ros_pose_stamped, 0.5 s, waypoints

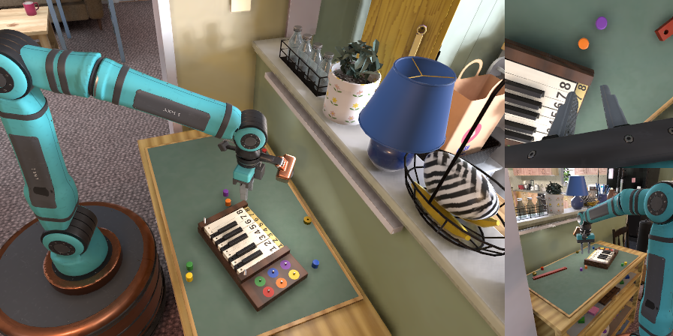R 608 178 102, 0 0 -100, 4 100 0, 32. Camera 805 -502 863, -19 70 -68, 95 31 5
pose: {position: {x: 0.6080, y: 0.1784, z: 0.1017}, orientation: {x: -0.022, y: -1.000, z: 0.001, w: 0.000}}
gripper: {position: 0.0321}

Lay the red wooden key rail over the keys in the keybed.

pose: {position: {x: 0.5646, y: 0.3062, z: 0.0928}, orientation: {x: -0.344, y: -0.939, z: 0.001, w: -0.001}}
